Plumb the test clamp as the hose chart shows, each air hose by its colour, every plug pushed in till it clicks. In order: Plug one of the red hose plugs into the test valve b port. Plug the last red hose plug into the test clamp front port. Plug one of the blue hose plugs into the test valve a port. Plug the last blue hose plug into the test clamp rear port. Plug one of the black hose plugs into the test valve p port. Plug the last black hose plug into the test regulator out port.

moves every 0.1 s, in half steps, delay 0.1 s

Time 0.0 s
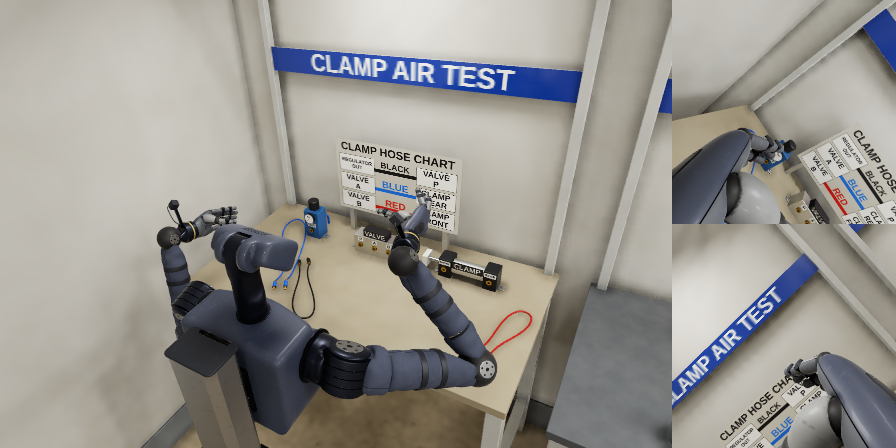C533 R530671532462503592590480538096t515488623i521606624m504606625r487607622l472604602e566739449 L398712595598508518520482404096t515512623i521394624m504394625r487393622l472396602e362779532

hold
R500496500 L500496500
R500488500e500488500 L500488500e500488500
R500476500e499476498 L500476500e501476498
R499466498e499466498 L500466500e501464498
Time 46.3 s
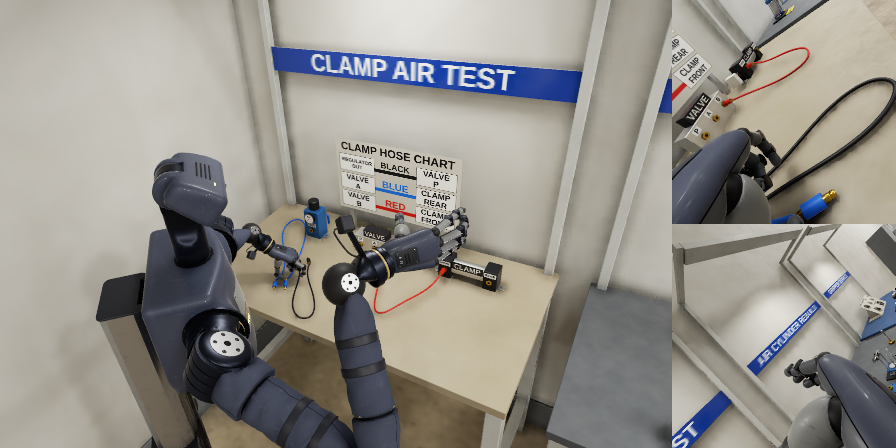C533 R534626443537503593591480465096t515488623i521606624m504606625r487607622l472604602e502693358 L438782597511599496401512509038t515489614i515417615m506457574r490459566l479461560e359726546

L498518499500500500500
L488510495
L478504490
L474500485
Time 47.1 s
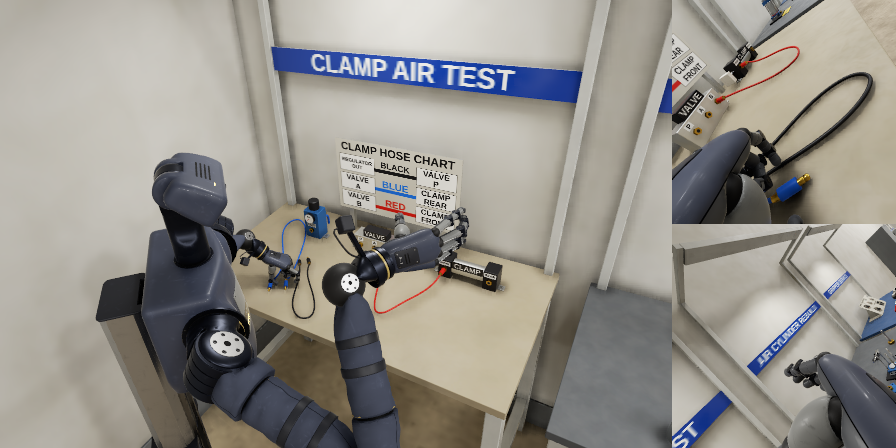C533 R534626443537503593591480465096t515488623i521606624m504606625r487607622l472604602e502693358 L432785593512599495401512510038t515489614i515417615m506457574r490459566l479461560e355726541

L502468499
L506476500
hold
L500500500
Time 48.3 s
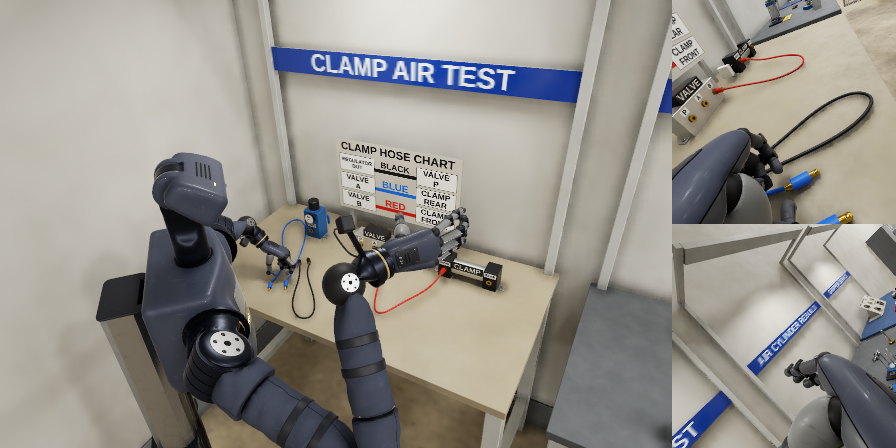C533 R534626443537503593591480465096t515488623i521606624m504606625r487607622l472604602e502693358 L429780598503596471401506509018t516477606i517431608m506457574r490459566l479461560e359721553

L495498512489502505500t501497500
Lt500499500i500502499r500500499l500500499
Lt500496499i501505498m500500498r500500498l500499498
Lt500499500i500501500m500500501r500501500l500499500
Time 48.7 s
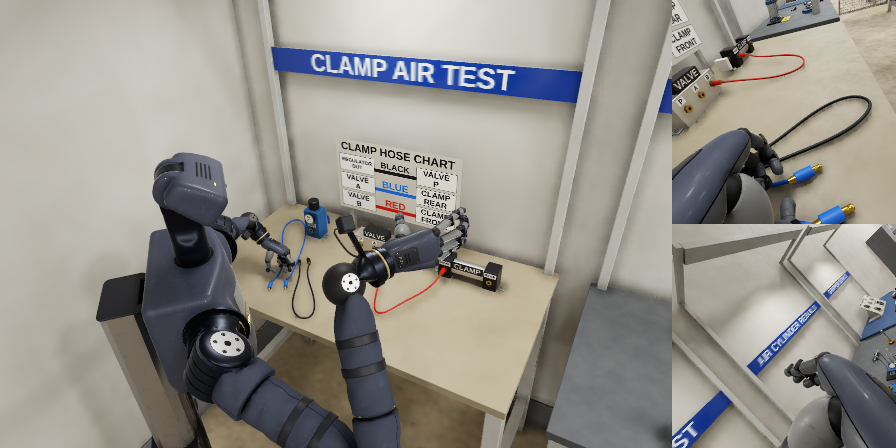C533 R534626443537503593591480465096t515488623i521606624m504606625r487607622l472604602e502693358 L428779600500593464401504510015t517475606i517433607m506457574r490459566l479461559e364719559

L501502498i500498501m500500501l500500501
L507510488500498500500r500500501
L512518478
L513520473501498502500
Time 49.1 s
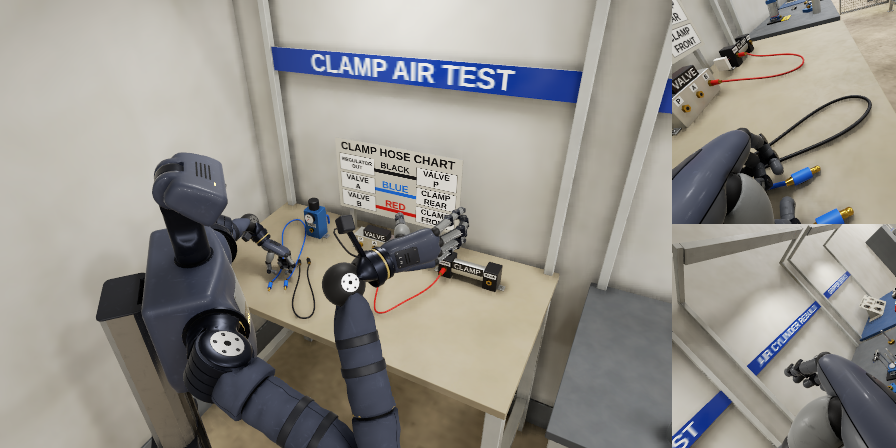C533 R534626443537503593591480465096t515488623i521606624m504606625r487607622l472604602e502693358 L429781599500593464400504509015t517474606i517433608m506457574r490460566l478461560e363720558

L511520476
L508520485
L505522494
L502520501
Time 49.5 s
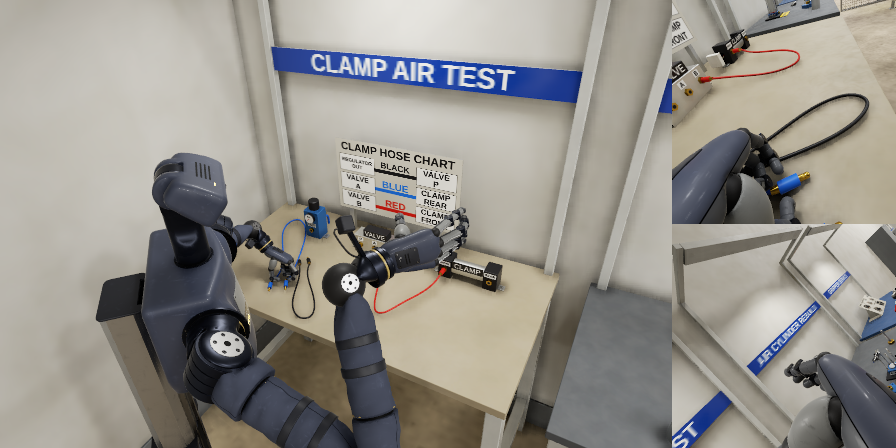C533 R534626443537503593591480465096t515488623i521606624m504606625r487607622l472604602e502693358 L431785594500593464400503509015t517474606i517432608m506457574r490460566l478461560e363722556

L504516501
L504514499
L504512499
L502508499
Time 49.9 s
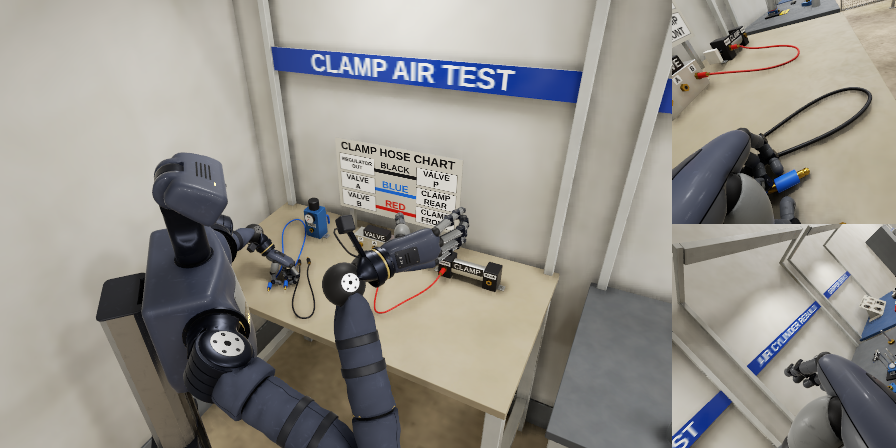C533 R534626443537503593591480465096t515488623i521606624m504606625r487607622l472604602e502693358 L432789594500593464400503509015t517474606i517432608m506457574r490460566l478461560e365724555

hold
Lt500499501
hold
Lt500496501i500504500
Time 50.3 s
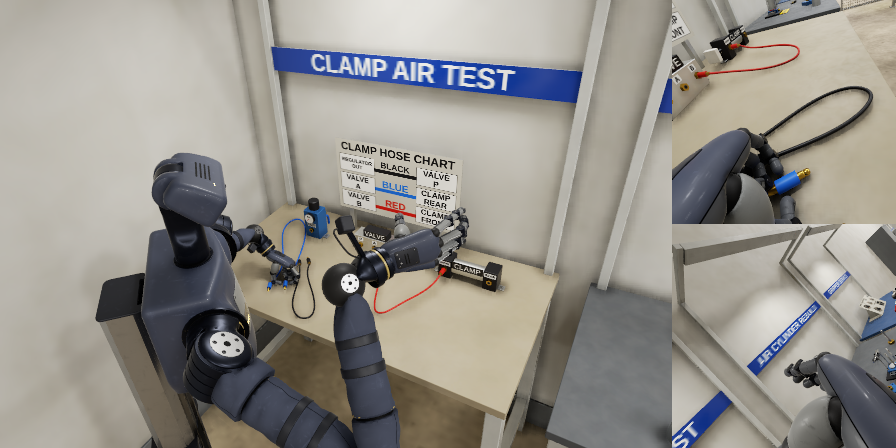C533 R534626443537503593591480465096t515488623i521606624m504606625r487607622l472604602e502693358 L432789595500593464400503508014t518474606i517432608m506457574r490460566l478461560e366724556

Lt500495501i500505500
L499502498i501505500
Li501505500
L500502500i500505500
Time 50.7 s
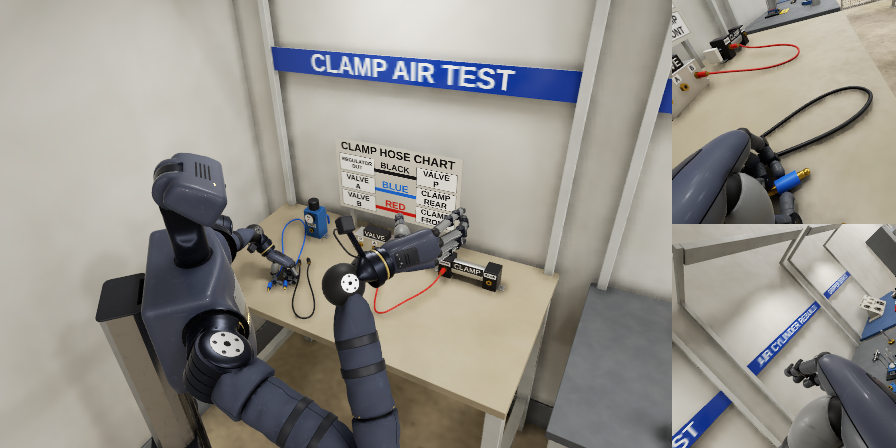C533 R534626443537503593591480465096t515488623i521606624m504606625r487607622l472604602e502693358 L432789594500593464400503509008t518470606i518437608m507457574r490460566l478461560e365724556

Lt499498500i500505500
Lt499497500i500505500
Lt499500500i500501500
Lt500495497i501506496m500500498r500500498l501500499
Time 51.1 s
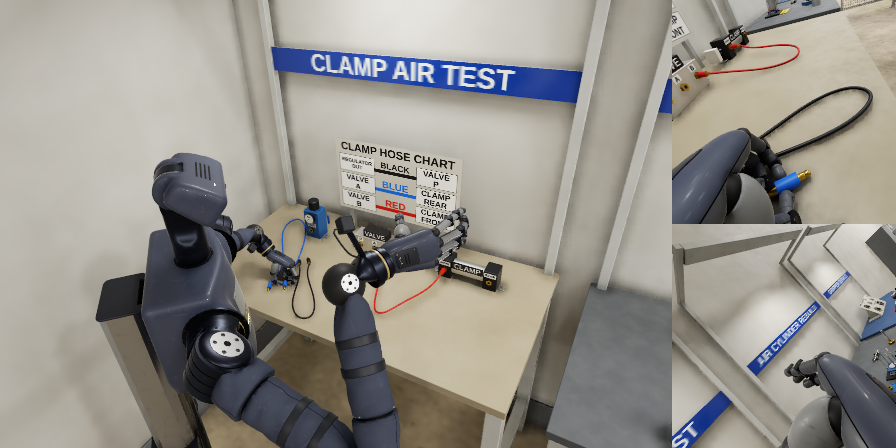C533 R534626443537503593591480465096t515488623i521606624m504606625r487607622l472604602e502693358 L432789594500593464400503508004t518468607i518442609m507457574r490460566l478461560e365724556

Lt501489494i503511492m500500497r500500497l501500497
Lt501485492i503515490m500500497
Lt501490495i502510494m500500497r500500497l501500497
Lt501492497i500509495m500500497r500500497l501500497
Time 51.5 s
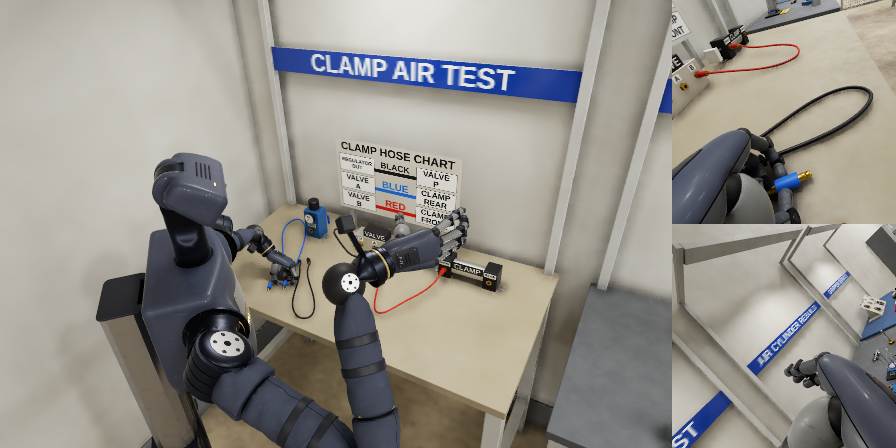C533 R534626443537503593591480465096t515488623i521606624m504606625r487607622l472604602e502693358 L432789595500593464400503508002t518466605i520443607m507456571r490460563l479461557e365724555

L500498500m500500497
Lt500497498i499506497m500500497r500500497l500500498
Lt500496498m500500497l500500498
Lm500500497r500499497l500500498
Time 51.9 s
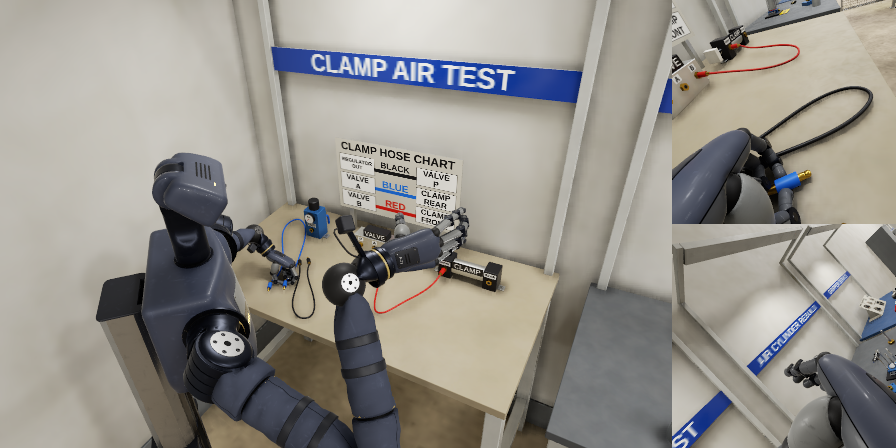C533 R534626443537503593591480465096t515488623i521606624m504606625r487607622l472604602e502693358 L432789595500593464400503508002t518466606i519442608m507456567r490460560l479461554e365724555

Lm500500497l500499498
hold
Lm500499498r499499498l500499499
hold
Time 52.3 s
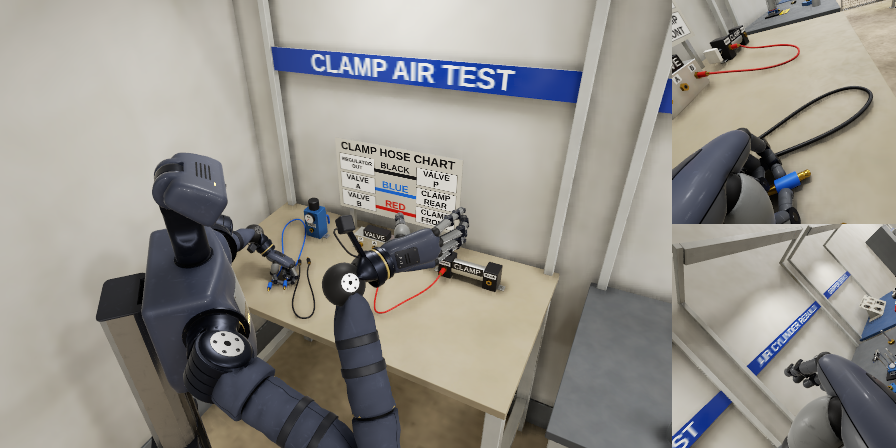C533 R534626443537503593591480465096t515488623i521606624m504606625r487607622l472604602e502693358 L432789595500593464400503509002t518466606i518442608m507456564r491459558l479460552e365724555

L500498500
L500486500r500498499l500499499
L500474500
L500470500
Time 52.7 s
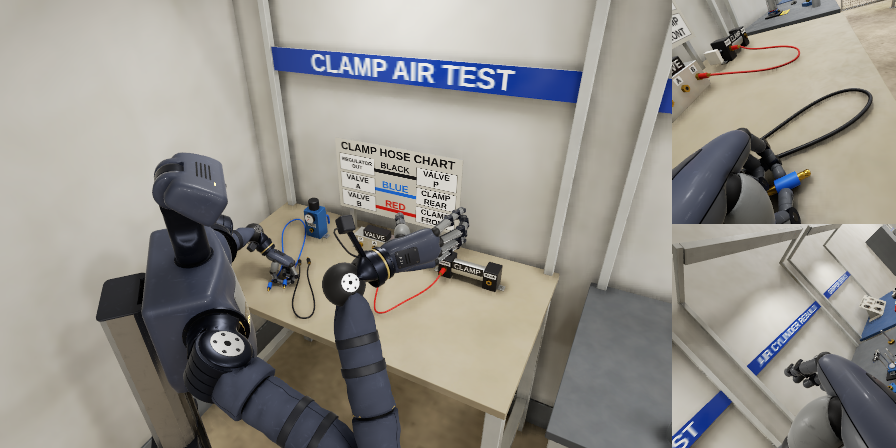C533 R534626443537503593591480465096t515488623i521606624m504606625r487607622l472604602e502693358 L432787595500593464400503508003t518466606i518442608m507455563r490458556l478459551e365724556

L499472498
L499472498e487484504
L502474499
L500484500
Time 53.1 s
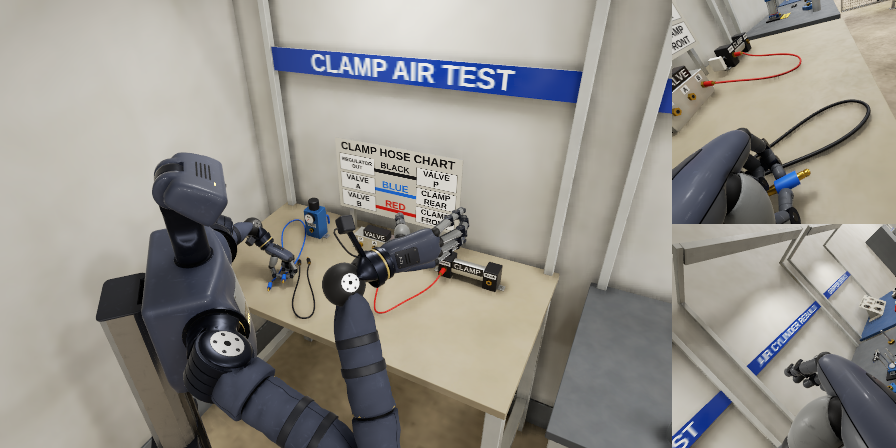C533 R534626443537503593591480465096t515488623i521606624m504606625r487607622l472604602e502693358 L432781594500593464400503509003t518466606i518442608m507455563r490457556l478459551e362721556

hold
hold
hold
hold
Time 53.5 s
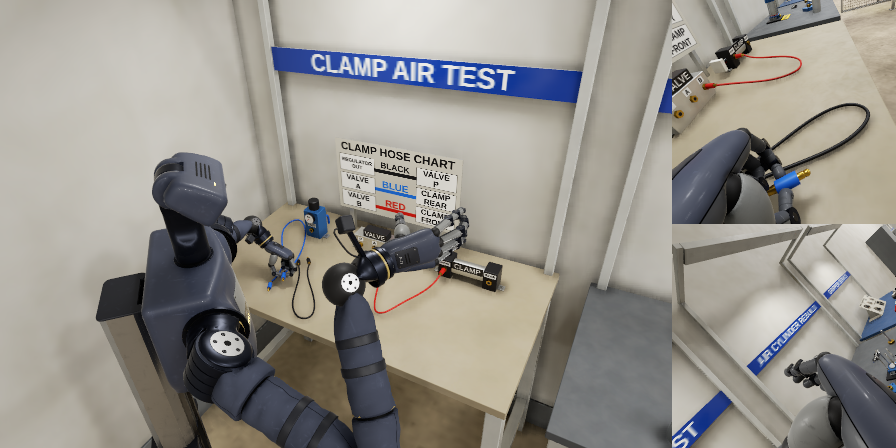C533 R534626443537503593591480465096t515488623i521606624m504606625r487607622l472604602e502693358 L432780594500593464400503508003t518466606i518442608m507455563r490457556l478459551e362720556

hold
hold
L508488500495488512500
L517476501490476524500
L524466503484466530500
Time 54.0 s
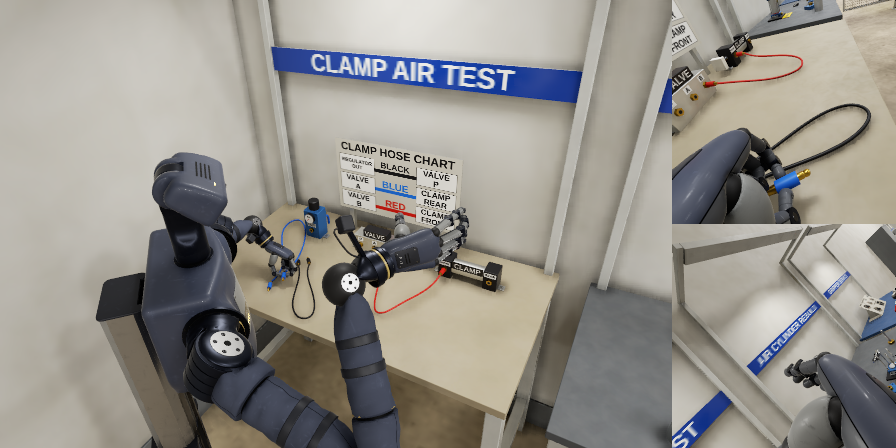C533 R534626443537503593591480465096t515488623i521606624m504606625r487607622l472604602e502693358 L432779594498593463400500505003t518466606i518442608m507455563r490457556l478459551e361719557

L528462504479458534500t501495497i502508496
L533462507480452531500
L535466506481448527500
L536470508481446520500t501494497i501509495
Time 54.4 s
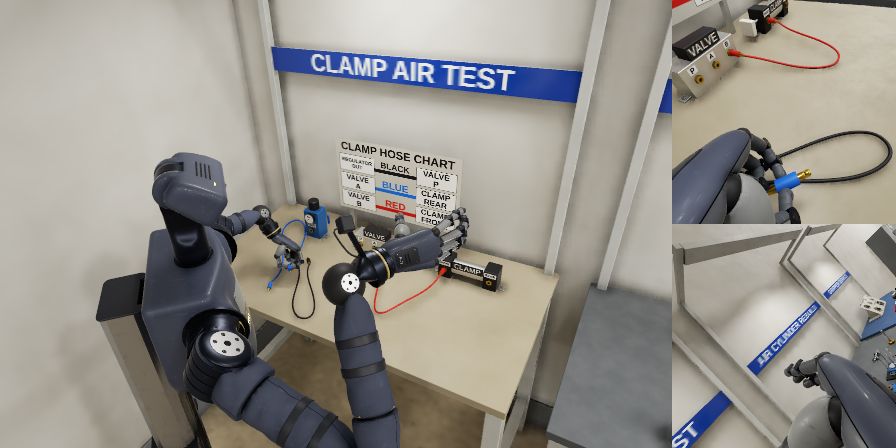C533 R534626443537503593591480465096t515488623i521606624m504606625r487607622l472604602e502693358 L438771595490585449406475477003t519466606i519442608m507455563r490457556l478459551e363713563

L537472512486442517500t501492496i501511494
L539476511490440514500t501493497i501510495
L541480513493440512500t500496498i501507496m500499499l500499500
L542484514497438511500e502492508
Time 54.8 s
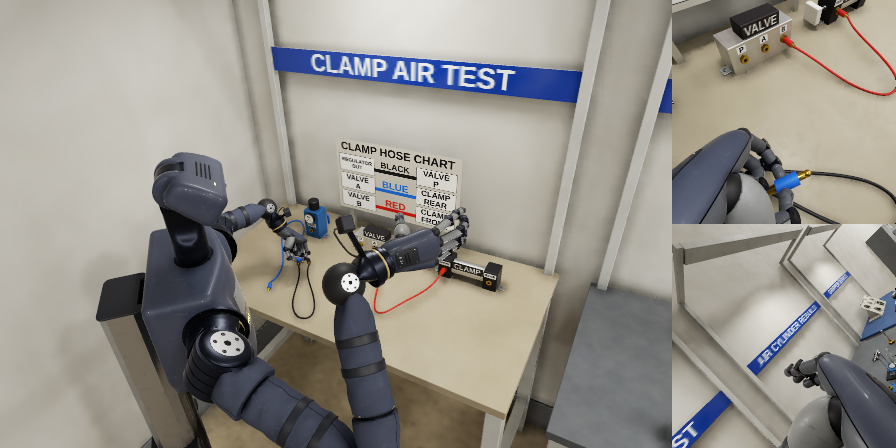C533 R534626443537503593591480465096t515488623i521606624m504606625r487607622l472604602e502693358 L447765597504578438427460445002t519466605i518442608m507455563r490457556l478459551e364711565

L544488516500438508500e505492509
L544492516505438509500e509496510
L545494518507438510500
L549496517505438511500t501496498
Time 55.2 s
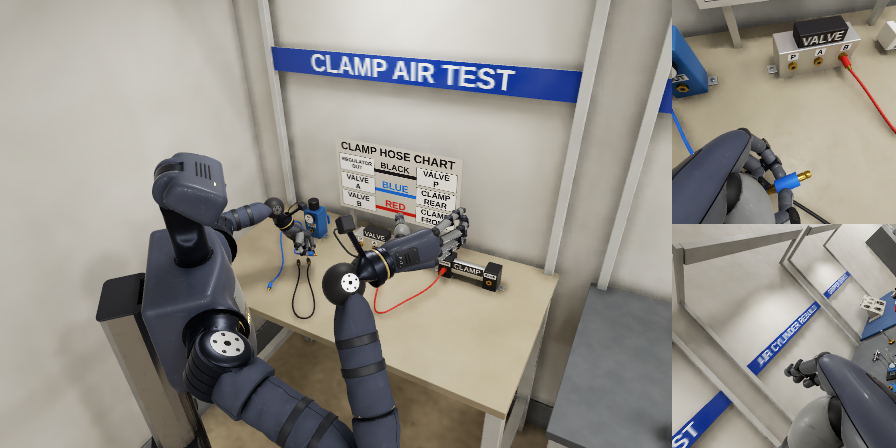C533 R534626443537503593591480465096t515488623i521606624m504606625r487607622l472604602e502693358 L457762600525579444462455419003t518466606i518442608m507454562r490457556l478458551e365710567

L553502515503438511500
L559506516501438510500
L563510516496438507500
L571516514491438505500
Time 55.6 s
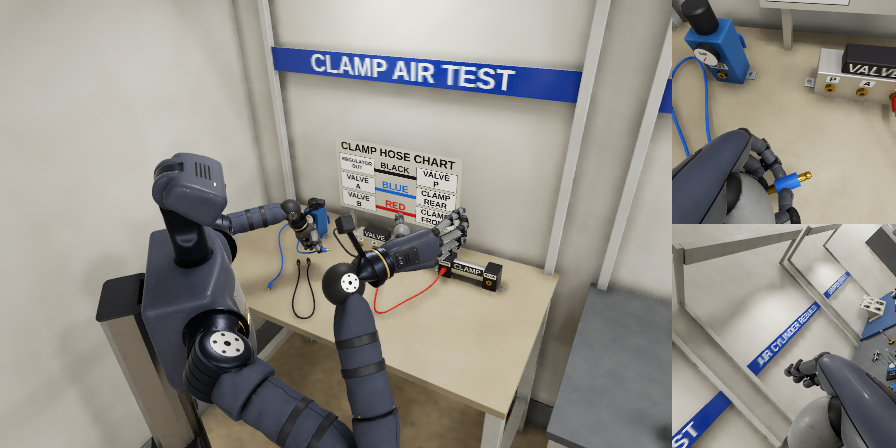C533 R534626443537503593591480465096t515488623i521606624m504606625r487607622l472604602e502693358 L469763604540583462506456410003t518466606i518442608m507454562r490457556l478458551e375711572

L578524510487442500500
L583532504487450491500t501494497i502509495
L585536499485458484500t501492496i502510494
L580540501486462481500t501491495i502512493
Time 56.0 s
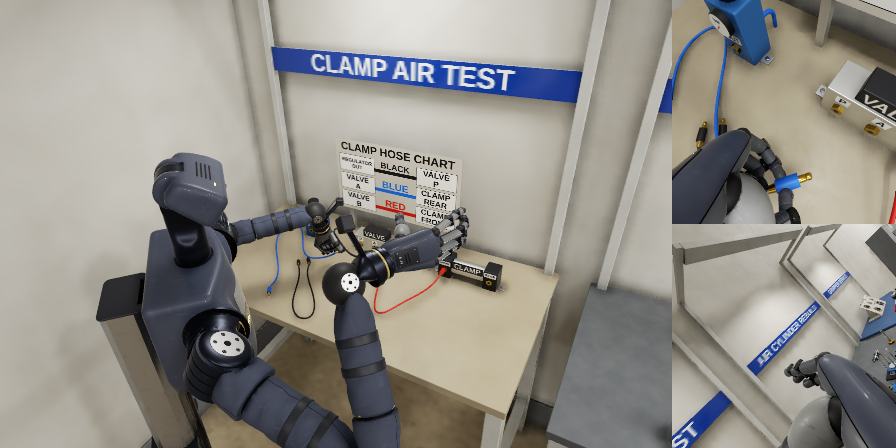C533 R534626443537503593591480465096t515488623i521606624m504606625r487607622l472604602e502693358 L486768607554580475542449425003t518466606i518442608m507454562r490457556l478458551e395719573

L572542503488462481500t502489494i503513492
L560540511488460481500t502488493i503514491
L548538519490460482500t501485492i503516491
L532530524494464487500
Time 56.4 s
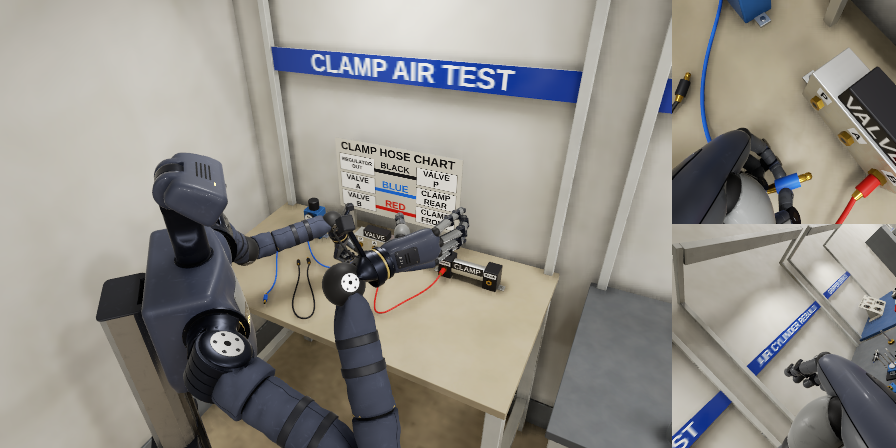C533 R534626443537503593591480465096t515488623i521606624m504606625r487607622l472604602e502693358 L503776609570570485553435445003t519466605i518442607m507454562r490457556l478458551e410728566

L519522521495470491500i503516491
L508510512
L503504503499494498500t501486493i502515492
Lt501491496i502511495
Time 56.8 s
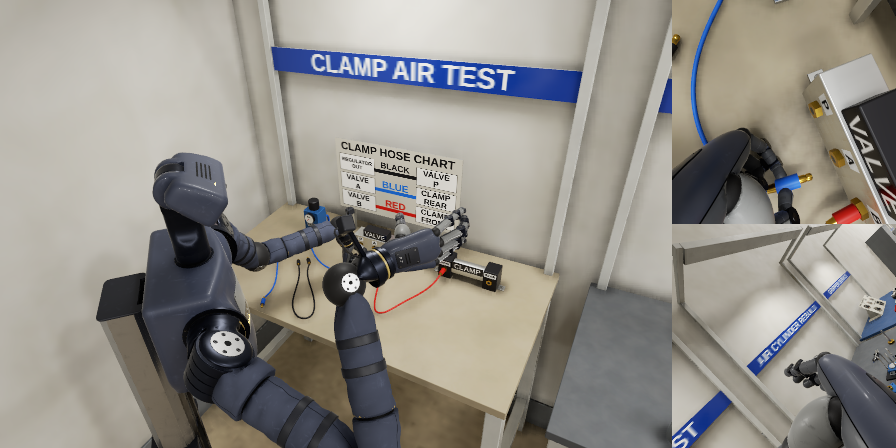C533 R534626443537503593591480465096t515488623i521606624m504606625r487607622l472604602e502693358 L509781613577564498558430459002t518466606i518443608m507454562r490457556l478458551e418731563

Lt501493497i502509496
hold
hold
L503498510495492504500
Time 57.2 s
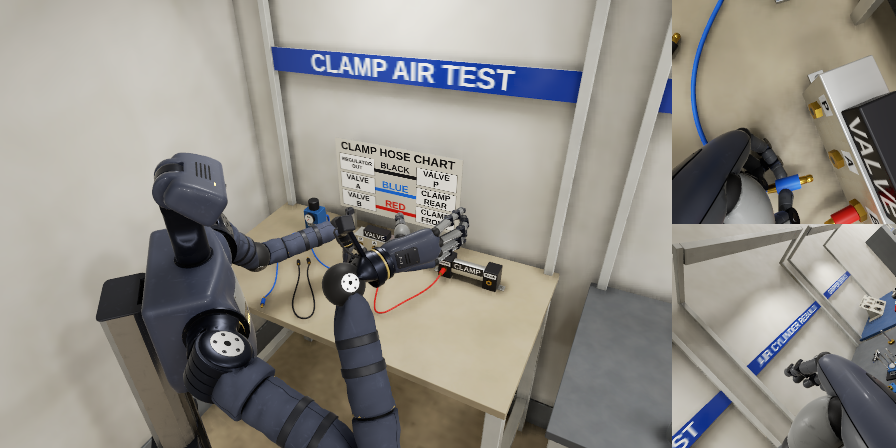C533 R534626443537503593591480465096t515488623i521606624m504606625r487607622l472604602e502693358 L509781614577564499558430459003t518466606i519442609m507454562r490457556l478458551e418731562

L507498517491484505500
L512498519491482505500
L511500515491486505500
L507498508495492504500
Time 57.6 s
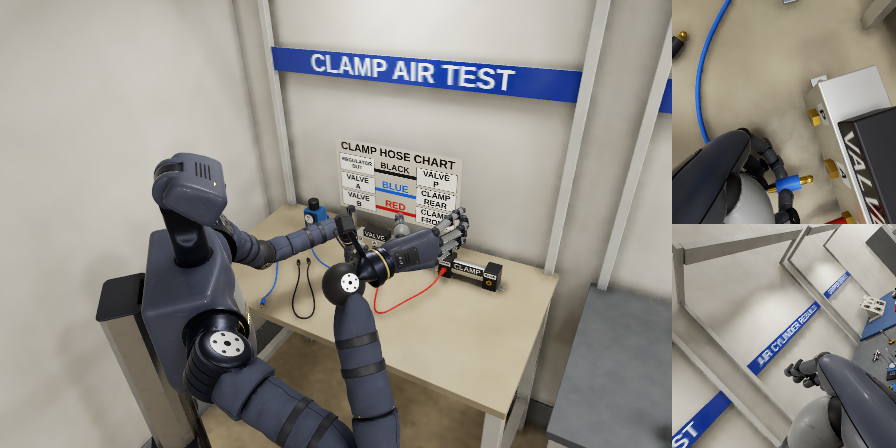C533 R534626443537503593591480465096t515488623i521606624m504606625r487607622l472604602e502693358 L510781617575566502563429468003t518466606i519442609m507454562r490457556l478458551e423729563

hold
hold
hold
hold
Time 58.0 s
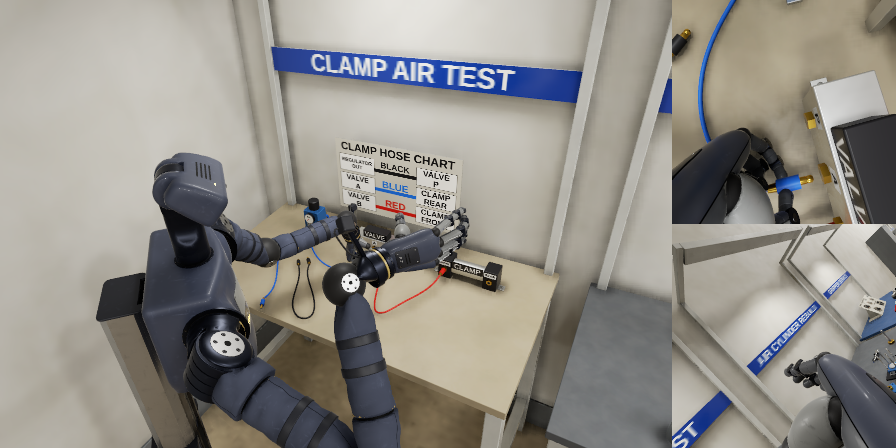C533 R534626443537503593591480465096t515488623i521606624m504606625r487607622l472604602e502693358 L511781618574567503565430472003t518466606i519442609m507454562r490457556l478458551e426728563

hold
hold
hold
hold
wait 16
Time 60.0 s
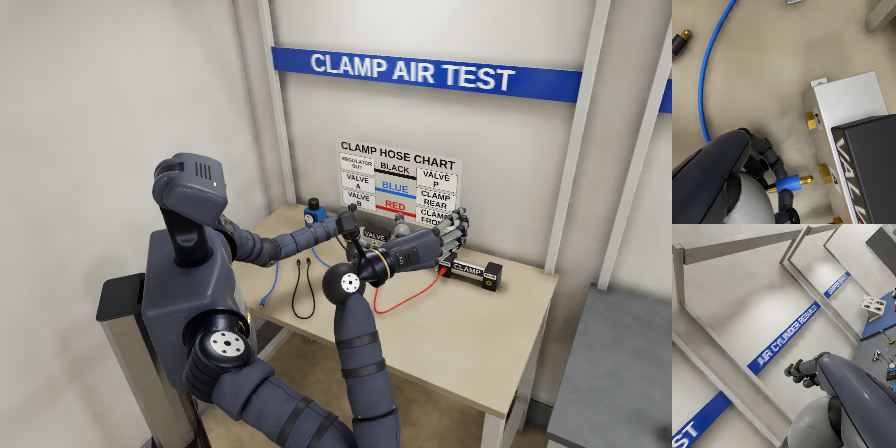C533 R534626443537503593591480465096t515488623i521606624m504606625r487607622l472604602e502693358 L511781618574567503565430472003t518466606i519442609m507454562r490457556l478458551e426728563

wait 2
L500500500500498500500
L504500505498496501500
L507502508498492501500
L507500510498494501500
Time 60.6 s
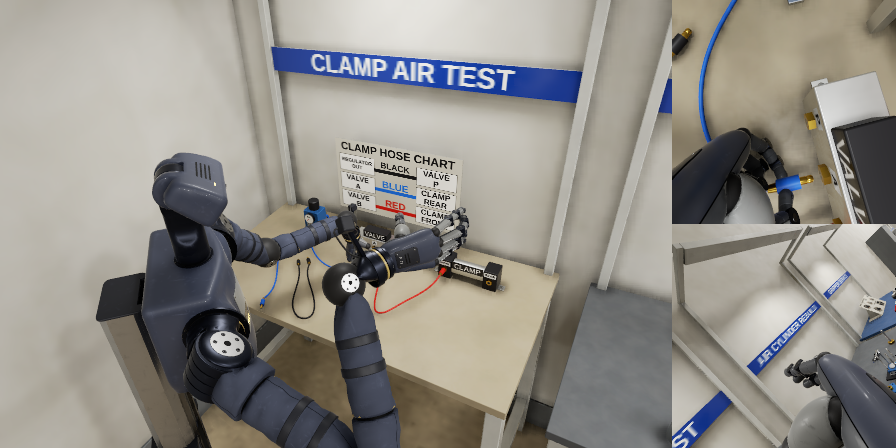C533 R534626443537503593591480465096t515488623i521606624m504606625r487607622l472604602e502693358 L511781618574568504566430473003t518466606i519442609m507454562r490457556l478458551e427727563

L505500511
L505498511
L504498507
hold
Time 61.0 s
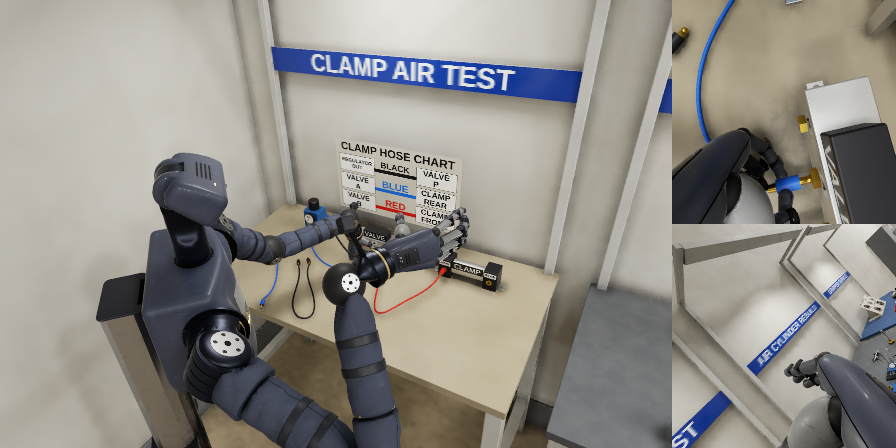C533 R534626443537503593591480465096t515488623i521606624m504606625r487607622l472604602e502693358 L513781621573568505567430476003t518466606i519442609m507454562r490457556l478458551e430726563

L503500503
hold
Lt501491496i501511494
Lt501489495i501513493
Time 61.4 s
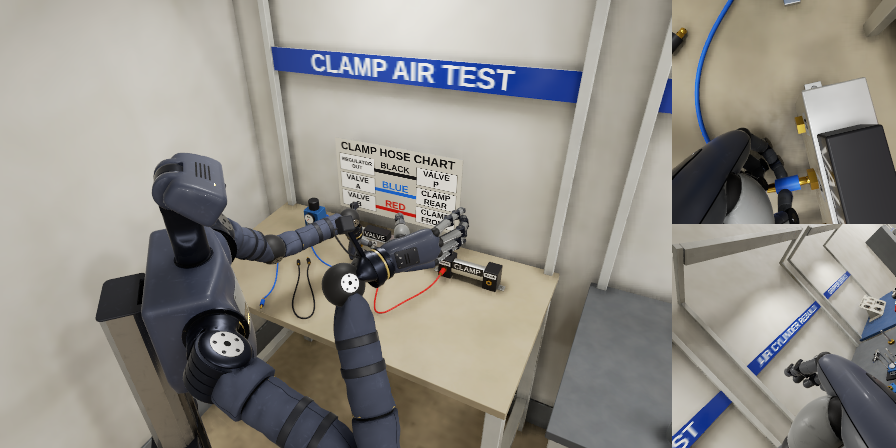C533 R534626443537503593591480465096t515488623i521606624m504606625r487607622l472604602e502693358 L513781621573568505567430476003t517466606i519442609m507454562r490457556l478458551e431725564

Lt502488494i502514492
L501498502
L503498503498498501500t503487493
L506496506t503485492i504516491
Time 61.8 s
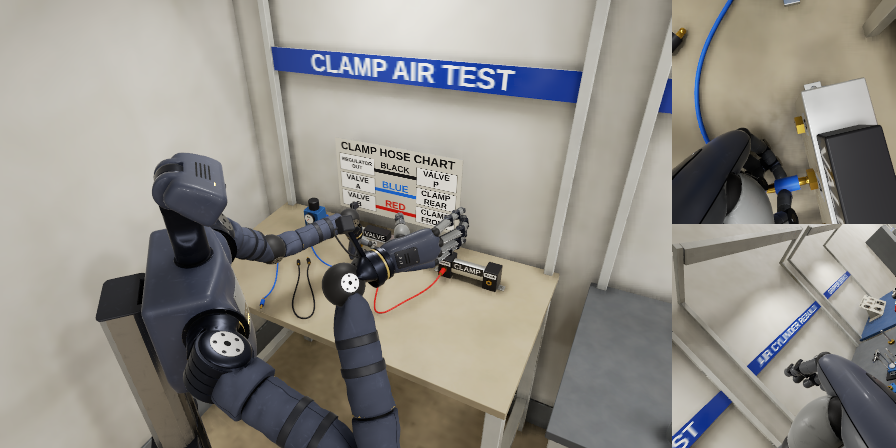C533 R534626443537503593591480465096t515488623i521606624m504606625r487607622l472604602e502693358 L513781621573568505567430476003t516466606i518443608m507454562r490457556l478458551e431725564

L507496508t503484491i504517489
hold
L504498505
L503498503
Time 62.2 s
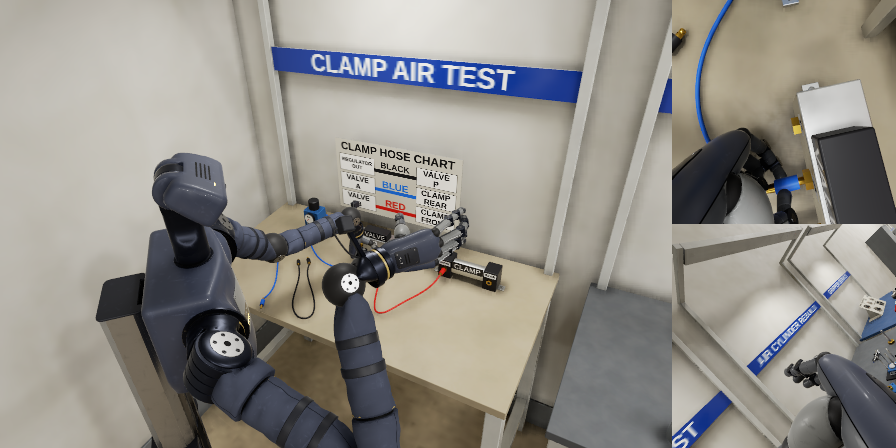C533 R534626443537503593591480465096t515488623i521606624m504606625r487607622l472604602e502693358 L514780622573568505567430477002t516466606i518443608m507454562r490457556l478458551e433724564

hold
hold
L506496506502502499500
L508494512505504496500
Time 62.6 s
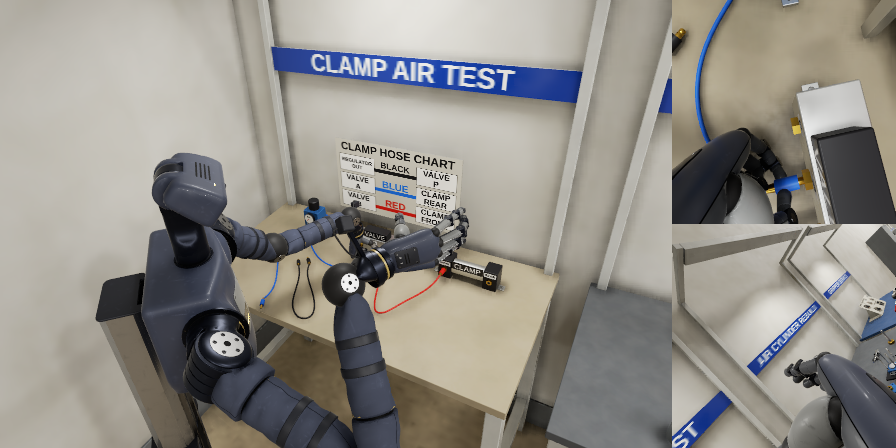C533 R534626443537503593591480465096t515488623i521606624m504606625r487607622l472604602e502693358 L514780622573568505567430477002t516466606i518443608m507454562r490457556l478458551e433724564

L509492516505504496500
L512492517
L511492515501502498500
hold
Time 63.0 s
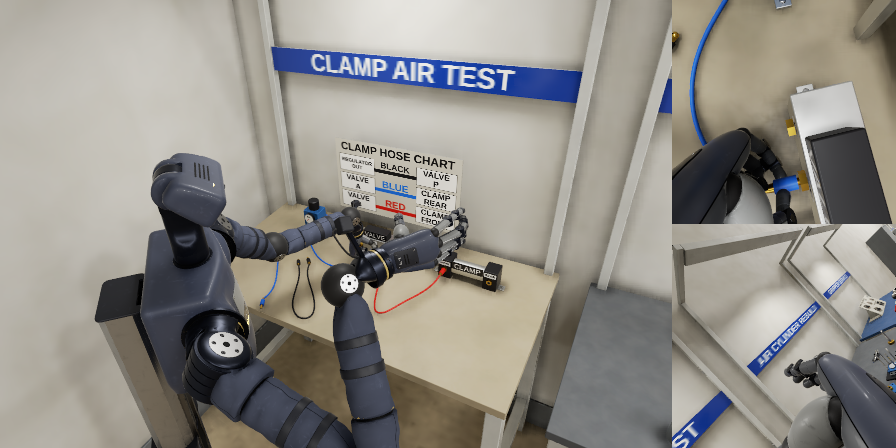C533 R533626442537503593591480465096t515488623i521606624m504606625r487607622l472604602e502693358 L514780624574567505566430474002t515465606i518442608m507454562r490457556l478458551e433724564

hold
hold
hold
hold
hold
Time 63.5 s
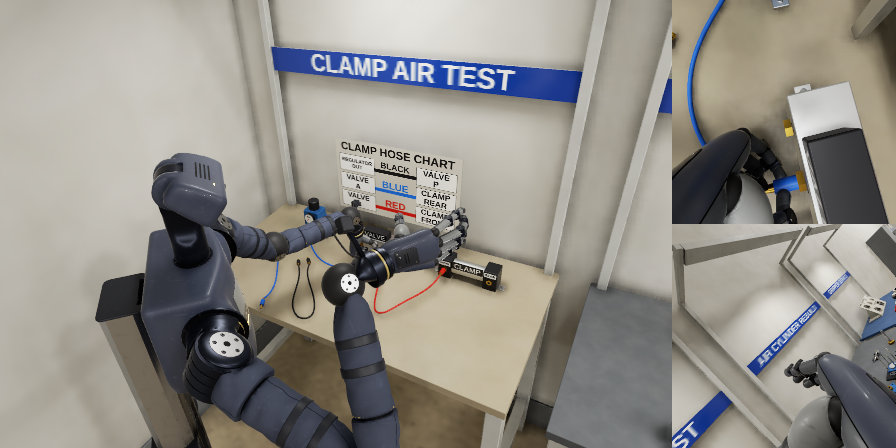C533 R534626443537503593591480465096t515488623i521606624m504606625r487607622l472604602e502693358 L514780624574567505566429474002t516465606i518442608m507454562r490457556l478458551e434723564

L506498505507506496500
L502502499511510495500
L499504496507508496500
L498504494503504497500
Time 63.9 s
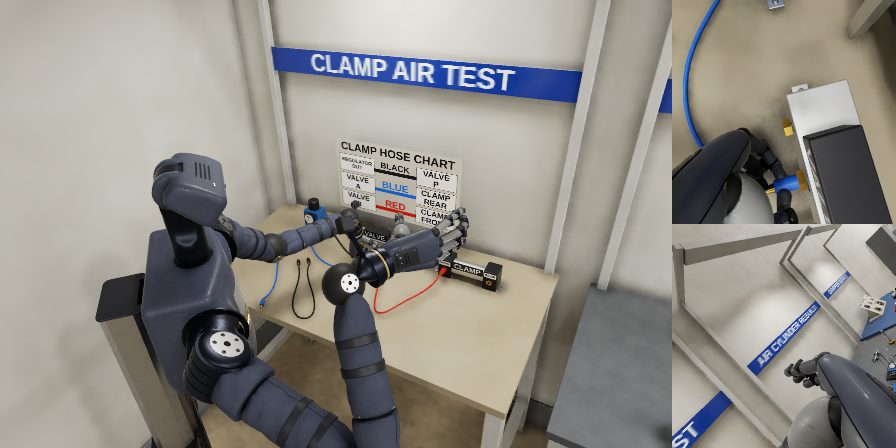C533 R534626443537503593591480465096t515488623i521606624m504606625r487607622l472604602e502693358 L514780624575566505563429469002t517466606i518443608m507454562r490457556l478458551e431725564

L500504494
L500502494500502500500t501486492i503516491
Lt502484491i504517490
hold
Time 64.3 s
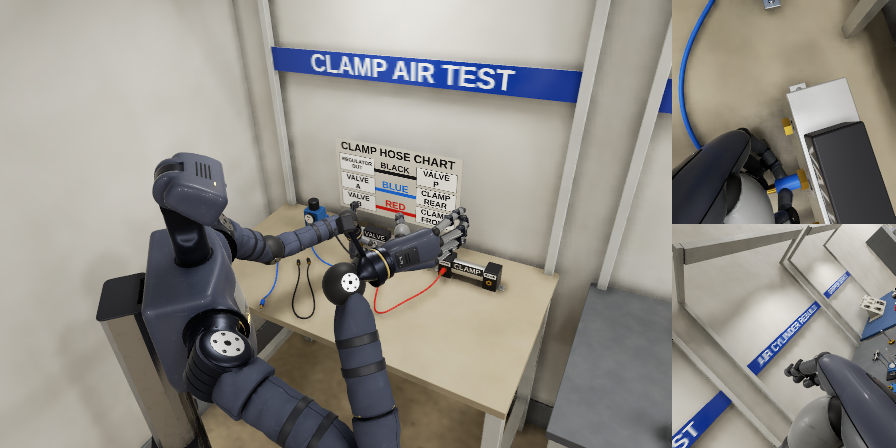C533 R534626443537503593591480465096t515488623i521606624m504606625r487607622l472604602e502693358 L514781623576564504562429467002t518466606i518443608m507454562r490457556l478458551e430726564

hold
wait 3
L501502496t501485493i503515491m500501501l500501501
L501502498t500493496i501506495m500501505r500502504l501502502
Lt500502500i500495499m500502510r500503508l501502506
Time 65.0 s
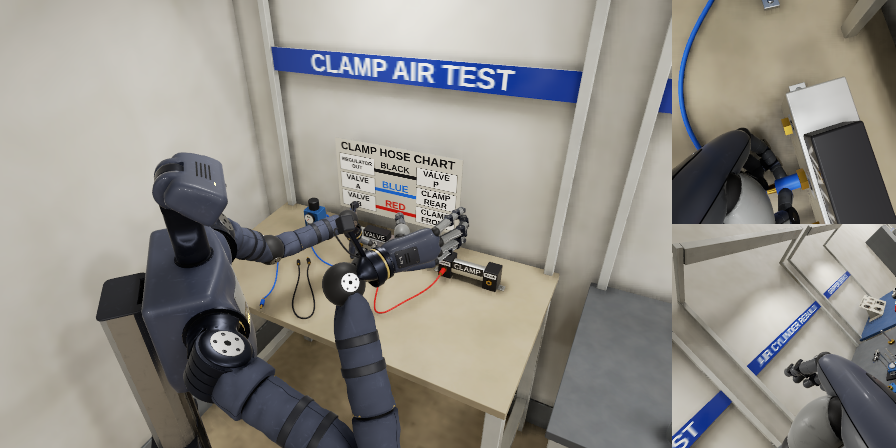C533 R534626443537503593591480465096t515488623i521606624m504606625r487607622l472604602e502693358 L514781623576564504562429467002t518466606i519443608m507455563r490457556l478458551e430726564

L499500498t500507501i499490500m500500508r500502506l501502507
L487488498t500507500i499490500r500501504
L473474494t499507501m500500502r500500504l500501503e458504513
L464464492502504499500t499503500i499498500m500501503
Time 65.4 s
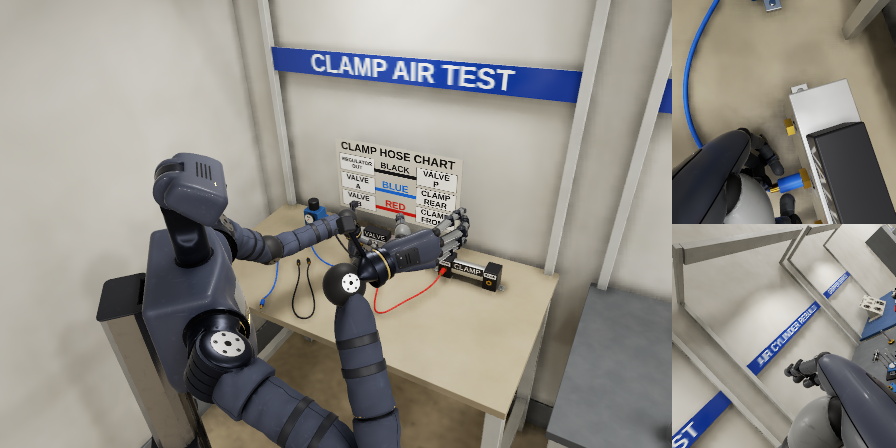C533 R534626443537503593591480465096t515488623i521606624m504606625r487607622l472604602e502693358 L513779623576565504562429467013t518472606i517432608m507456572r490460563l479461558e428726564

L459464489502512501500i500501500
L449464484504524505500
L441466476505536509500t500499500
L433466472510548512500
